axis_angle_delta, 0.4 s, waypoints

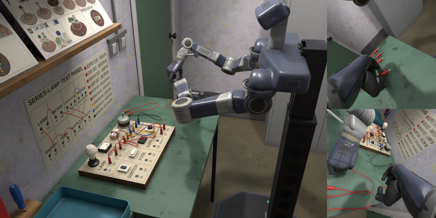R 554 -262 160, 0 0 -100, 51 86 0, 10, tips 18 29 107, 18 65 108, 6 44 75, -10 40 67, -22 39 60. L 424 -157 35, 0 0 -100, 19 98 0, 0, tips 18 -36 105, 19 -56 107, 7 -44 65, -10 -41 58, -21 -40 52. Base. Camera 106 1241 874, 29 -82 -50, -95 -31 -5

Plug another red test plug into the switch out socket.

right position: 0.0 0.0 0.0; rotation: -1.00 0.08 0.01 0.1; gripper: 1.0; thumb: 0.0 0.0 0.0; index: 0.0 0.0 0.0; middle: 0.0 0.0 0.0; ring: 0.0 0.0 0.0; little: 0.0 0.0 0.0
left position: -3.2 9.0 3.5; rotation: -0.28 -0.96 0.08 1.5; thumb: 0.2 -1.3 -0.6; index: 0.3 1.3 -0.8; middle: 0.0 -0.1 -0.2; ring: -0.1 -0.1 -0.1; little: 0.0 -0.1 -0.1
base: 0.0 0.0 0.0
